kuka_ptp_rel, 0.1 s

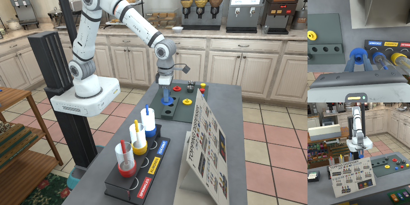R joints 10 25 101 1 53 -17, 579 -91 227, 0 1 -100, 12 -99 -1, 25. Torso joints 546. Base. Camera 799 -819 690, -31 78 -54, 94 33 -6

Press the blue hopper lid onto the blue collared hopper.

PTP_REL {A1 1.80, A2 -1.12, A3 -1.04, A4 -0.02, A5 2.17, A6 -1.78}
GRIP(11.1)
